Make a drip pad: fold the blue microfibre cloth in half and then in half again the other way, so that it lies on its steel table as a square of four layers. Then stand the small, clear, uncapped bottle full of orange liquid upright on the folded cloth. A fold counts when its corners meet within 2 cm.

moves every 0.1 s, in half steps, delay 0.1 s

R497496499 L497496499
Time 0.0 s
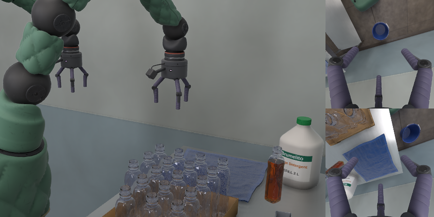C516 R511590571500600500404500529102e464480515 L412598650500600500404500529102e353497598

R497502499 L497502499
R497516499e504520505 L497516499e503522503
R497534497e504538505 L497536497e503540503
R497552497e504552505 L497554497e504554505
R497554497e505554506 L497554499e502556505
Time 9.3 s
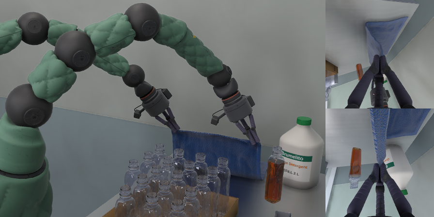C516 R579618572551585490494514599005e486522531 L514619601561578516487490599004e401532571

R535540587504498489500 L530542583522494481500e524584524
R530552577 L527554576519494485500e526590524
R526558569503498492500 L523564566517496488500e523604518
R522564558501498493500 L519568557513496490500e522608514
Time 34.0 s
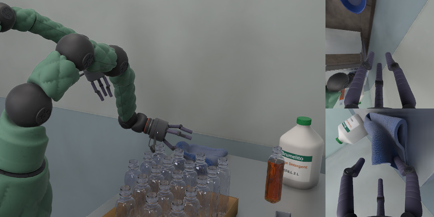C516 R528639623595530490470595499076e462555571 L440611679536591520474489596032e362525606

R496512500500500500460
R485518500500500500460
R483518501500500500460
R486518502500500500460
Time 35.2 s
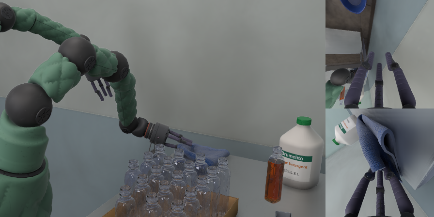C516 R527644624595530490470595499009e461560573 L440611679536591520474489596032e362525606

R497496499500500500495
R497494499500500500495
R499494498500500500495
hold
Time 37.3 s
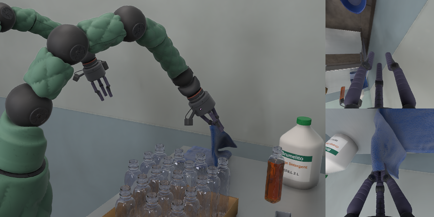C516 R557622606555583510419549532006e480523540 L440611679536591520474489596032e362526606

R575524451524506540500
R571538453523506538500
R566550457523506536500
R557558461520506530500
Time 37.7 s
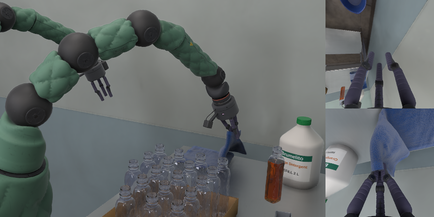C516 R569626599537591519412528539006e488527537 L440611679536591520474489596032e361525606

R549562467517504528500
R538562472513504520500
R531562477510502517500
R524558480508502512500
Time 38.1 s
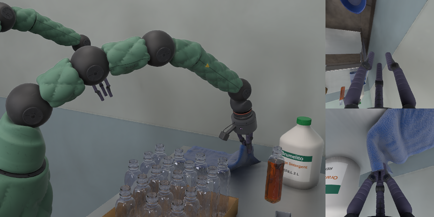C516 R580638592521594527411507544006e499545535 L440611679536591520474489596032e361525606

R520550482507502510500
R510532489
R504514494503502503500
hold
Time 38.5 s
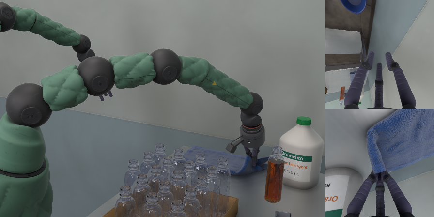C516 R583647590516594530411500545006e502553535 L440611679536591520474489596032e361525606

hold
hold
R497496497
R497496497500500500534
hold
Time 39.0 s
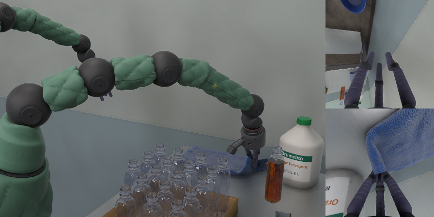C516 R583647590516594531411500545006e502554535 L440611679536591520474489596032e361525606

hold
hold
hold
hold
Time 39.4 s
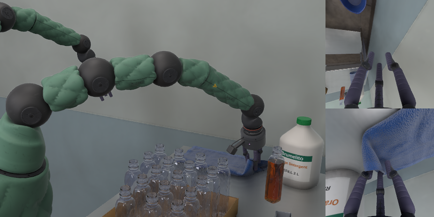C516 R583647590516594531411500545040e502554535 L440611679536591520474489596032e361525606

R502488495500500500504
R509474485
R513452481
R512430482
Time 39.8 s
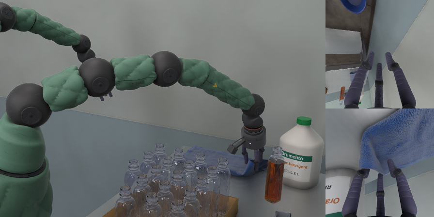C516 R584646589516594530411500545044e502553534 L440611679536591520474489596032e361525606

R495416494499498498500
R469412509498494496500
R438430532497488493500
R410458549493482490500
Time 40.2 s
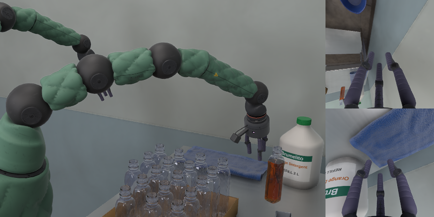C516 R584634588516594530410501544044e500545533 L440611679536591520474489596032e361525606

R389488560491478489500
R381502566490476487500
R380506569492474486500
R377506568492474486500
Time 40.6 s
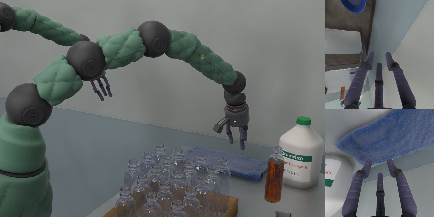C516 R566630599519594528406510532044e490530536 L440611679536591520474489596032e361526606

R377506568492474486500
R377506568490474487500
R380506569490474487500
R381506568492474488500
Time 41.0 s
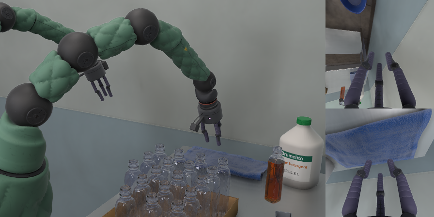C516 R548632609523594526403518518044e484525539 L440611679536591520474489596032e362526606

R390504562492476488500
R407502552493480490500
R433500536495486494500
hold
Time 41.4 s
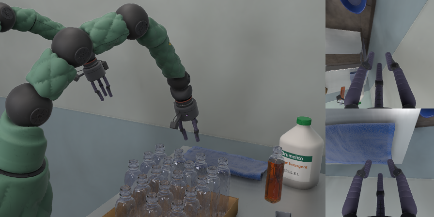C516 R528633621526593525404527502044e476522546 L440611679536591520474489596032e362525606

R485498505
hold
hold
R497496499
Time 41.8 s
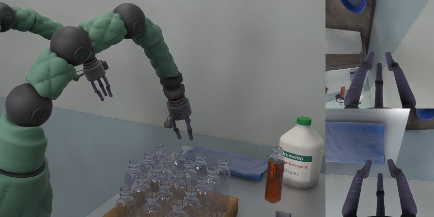C516 R525633623526593525404527500044e476522546 L440611679536591520474489596032e362525606

R497500499
R503518503
R510538507499500498500
R516556511
R517562514
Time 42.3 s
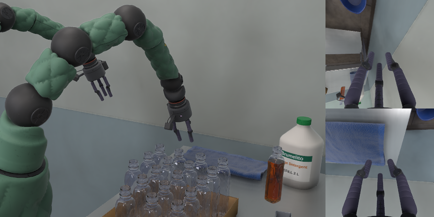C516 R526636623526593525404527500044e477524548 L440611679536591520474489596032e362525606

R514560511499500498500
R510552509
R506540504
R503528501
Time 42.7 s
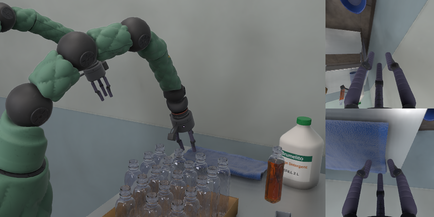C516 R529648626527593524404528500044e480534553 L440611679536591520474489596032e362525606

hold
R497504499
hold
hold
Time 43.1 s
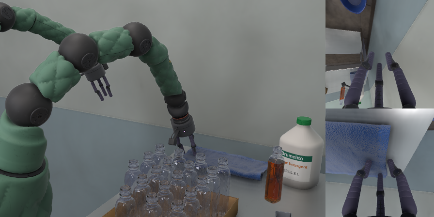C516 R529651626527593524404528500044e480536553 L440611679536591520474489596032e361525606

R498502496500500500482
R499504494500500500468
R503506488
R506506484499500498460
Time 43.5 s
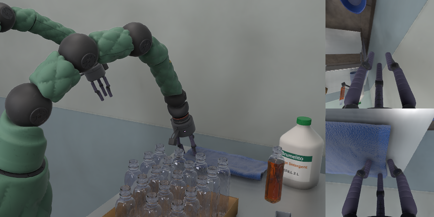C516 R529651626527593524404528500044e481536553 L440611679536591520474489596032e362526606

R510508478499500498460
R513506479499500498490
R508504483499500498492
R502502486
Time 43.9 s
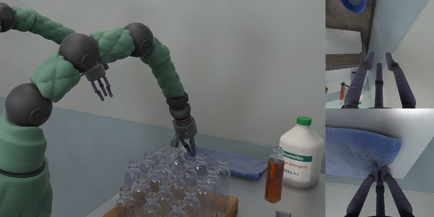C516 R531652623527593524404528500008e481536552 L440611679536591520474489596032e362526606

R499502492500500500494
R498502495500500500494
hold
hold
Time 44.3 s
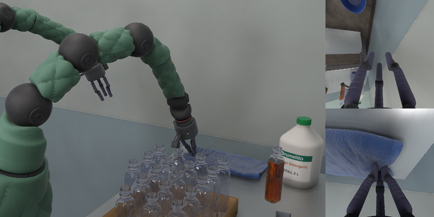C516 R532652622528593524404529500008e482536551 L440611679536591520474489596032e362526606

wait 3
R489488500
R482476504
R472468510
R465464515
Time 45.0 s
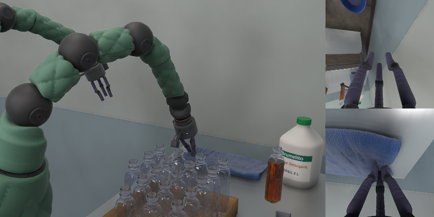C516 R531650623528593524404528500008e480534551 L440611679536591520474489596032e362526606

R459470521
R454476525
R454484525
R457488521
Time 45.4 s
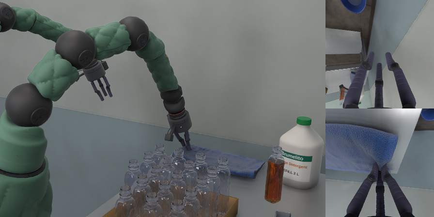C516 R524646626528593524404528500008e477531552 L440611679536591520474489596032e362525606

R472490515
hold
hold
hold
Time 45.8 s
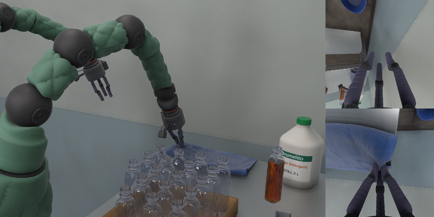C516 R520645629528593524404529500008e475531553 L440611679536591520474489596032e362525606

R497496497
R500492496
R513474490501500502500
R527454481
R541434475
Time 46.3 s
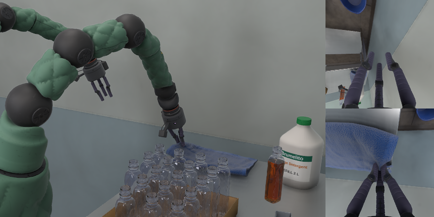C516 R521643628527593524404528500008e475530553 L440611679536591520474489596032e362525606

R548422470
R556414468
R561412464
R568416461
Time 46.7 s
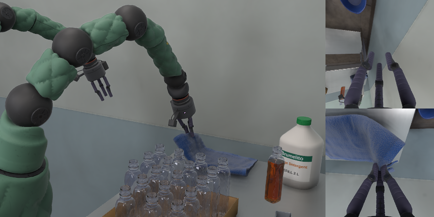C516 R530631624527593524404528500008e477524547 L440611679536591520474489596032e362525606

R575424458
R584442454
R589464449
R591498449
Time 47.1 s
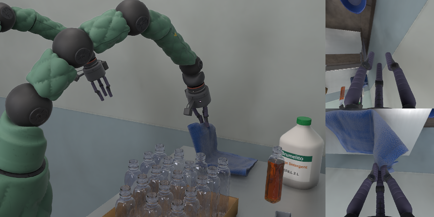C516 R546619615526593524404527500008e480520540 L440611679536591520474489596032e362525606

R588526452
R581550455
R572562459
R561570464
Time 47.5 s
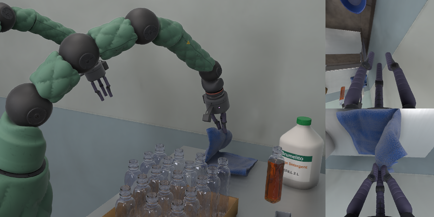C516 R560626608526593524404527500008e487528540 L440611679536591520474489596032e361525606

R548572470
R536566477
R525556482
R513534490
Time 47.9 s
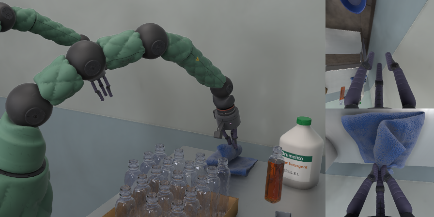C516 R568638604526593524404527500008e492537540 L440611679536591520474489596032e361525606

hold
R499500498
hold
hold
R497496499
